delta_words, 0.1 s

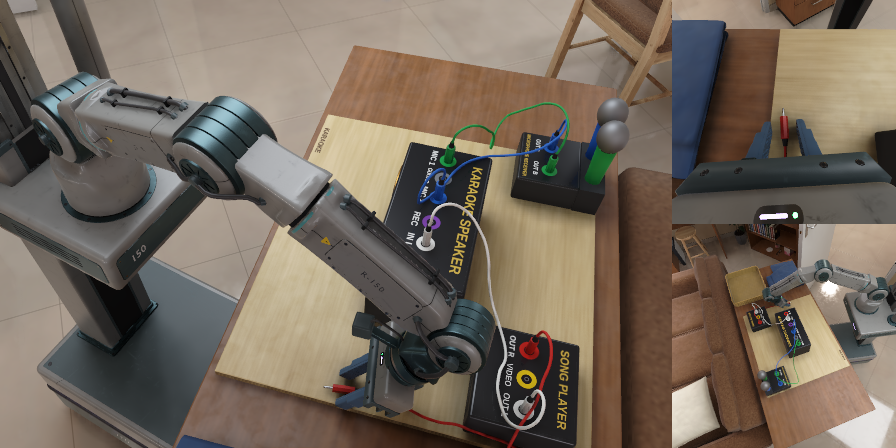R 17 818 367, -58 81 8, 13 0 99, 35. Base. Camera 845, 0 77 63, 100 0 0

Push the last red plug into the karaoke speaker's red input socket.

R right 0 close 35 B500500500
